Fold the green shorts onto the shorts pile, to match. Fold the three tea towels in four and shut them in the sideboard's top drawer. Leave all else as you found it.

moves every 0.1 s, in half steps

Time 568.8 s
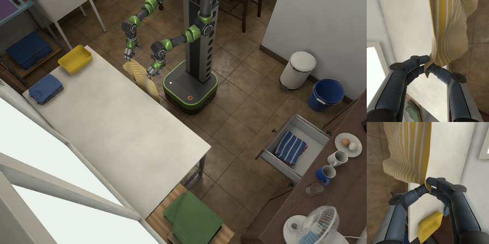C565 R390850534469576443464435433000t500497641i512505644m488506645e441799631 L431850496445576465564565540000t500502640i512495644m488494645e521799558

hold
hold
hold
hold
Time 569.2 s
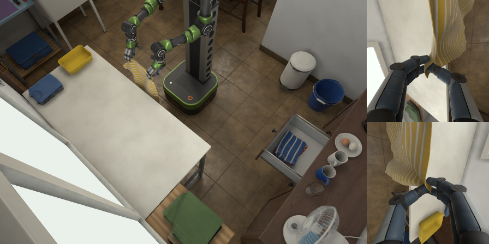C565 R390850534470577443464436433000t500497641i512505644m488506645e441799630 L431850496445576466565565541000t500502640i512495644m488494645e521799558

hold
hold
hold
R501498503
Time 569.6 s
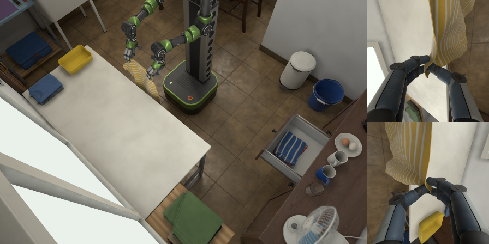C565 R390850534470577443464436433000t500497641i512505644m488506645e441799630 L431850496445576466565565541000t500502640i512495644m488494645e521799558

hold
hold
hold
hold
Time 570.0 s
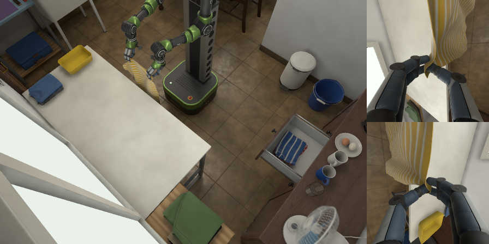C565 R390850534470577443464436433000t500497641i512505644m488506645e441799630 L431850496445576466565565541000t500502640i512495644m488494645e521799558

hold
hold
hold
hold
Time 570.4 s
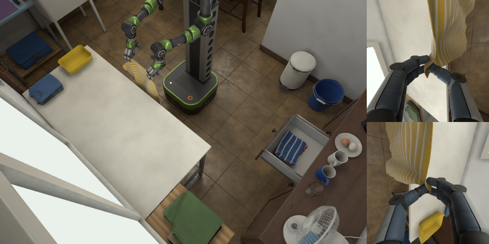C565 R390850534470577443464436433000t500497641i512505644m488506645e441799630 L431850496445576466565565541000t500502640i512495644m488494645e521799558

hold
hold
hold
hold
hold
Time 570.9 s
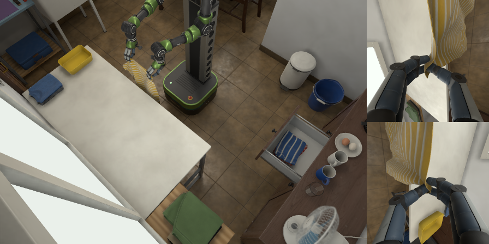C565 R390850534470577443464436433000t500497641i512505644m488506645e441799630 L431850496445576466565565541000t500502640i512495644m488494645e521799558

hold
hold
hold
hold
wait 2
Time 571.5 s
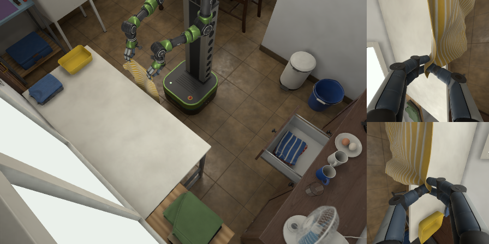C565 R390850534470577443464436433000t500497641i512505644m488506645e441799630 L431850496445576466565565541000t500502640i512495644m488494645e521799558

B503500500
B510500500
B520500500
B528500499
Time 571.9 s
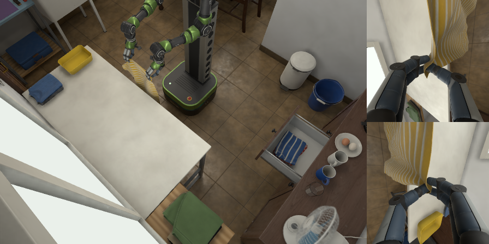C565 R388849532469576443464435433000t500497641i512505644m488506645e438799627 L429849494445576465564565540000t500502640i512495644m488494645e518799555

B536499499
B543499499
B548499499
B552500498
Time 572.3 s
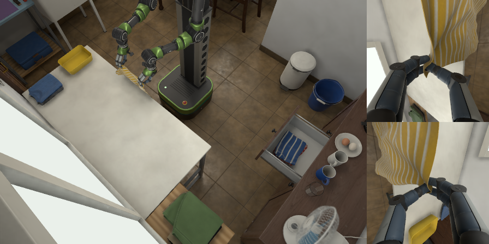C565 R375850519469577443463436433000t500497641i512505644m488506645e426799614 L415850480445576466565565540000t500502640i512495644m488494645e505799542

B555500498
B557499499
B557499499
B556499499
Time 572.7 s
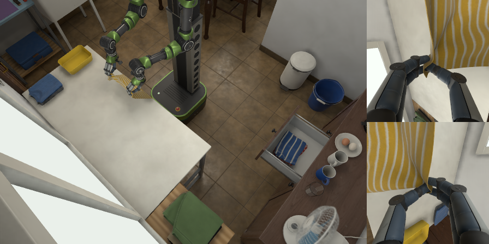C565 R358850501469577444463436433000t500497641i512505644m488506645e409799597 L398850463445576466565565540000t500502640i512495644m488494645e488799525

B553499499
B549499499
B545500499
B539500499
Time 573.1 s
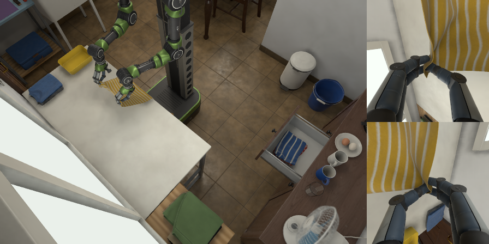C565 R342850486469577444463436433000t500497641i512505644m488506645e394799582 L382850447445576466565565540000t500502640i512495644m488494645e473799509

B531500499
B523500499
B515500500
B507499500
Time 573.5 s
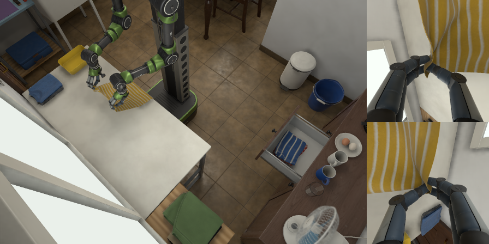C565 R334850478469577444463436433000t500497641i512505644m488506645e387799575 L375850440445576466565564540000t500502640i512495644m488494645e466799501

hold
hold
hold
hold
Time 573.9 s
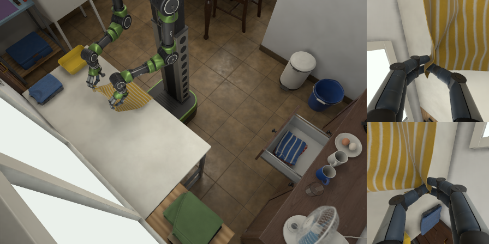C565 R335850479469576444463436433000t500497641i512505644m488506645e386799574 L375850441445576466565565540000t500502640i512495644m488494645e465799501

hold
hold
hold
hold
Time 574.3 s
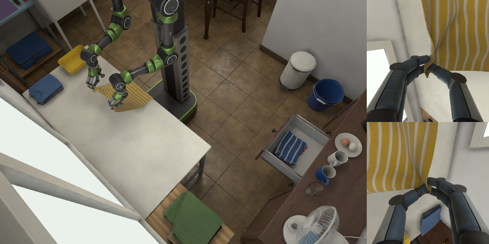C565 R334850478469577444463436433000t500497641i512505644m488506645e386799574 L374850440445576466565565540000t500502640i512495644m488494645e465799501

hold
hold
hold
hold
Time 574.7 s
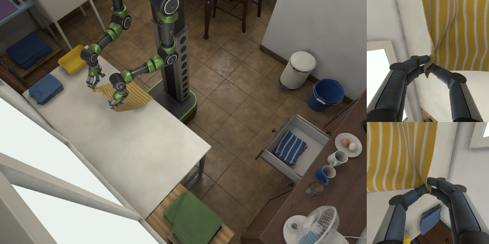C565 R334850479469577444463436433000t500497641i512505644m488506645e386799574 L375850440445576466565565540000t500502640i512495644m488494645e465799501

hold
hold
hold
hold
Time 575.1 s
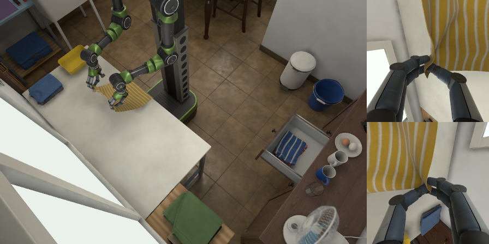C565 R334850478469577444463436433000t500497641i512505644m488506645e386799574 L374850440445576466565565540000t500502640i512495644m488494645e465799501

hold
hold
hold
hold
